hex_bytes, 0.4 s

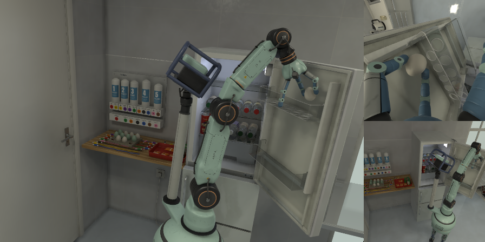R 516 197 1078, 57 82 -2, -55 40 74, 96, tips 0 -45 147, 97 56 127, -8 7 148. Base. Camera 925, 2 31 95, 100 -7 0

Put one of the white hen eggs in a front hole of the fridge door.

8C98B397171F9757B36E7800800800800800800800800800800800800
